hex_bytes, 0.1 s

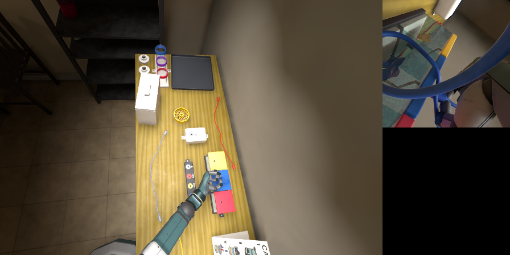R 280 883 122, 98 12 16, -15 -7 99, 0, tips 16 37 105, 19 52 107, 6 45 63. Base. Camera 1818, 13 91 39, 99 -14 0

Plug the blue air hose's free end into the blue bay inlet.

8127F47F58058217E7FF2800800800800800800800800800800800800
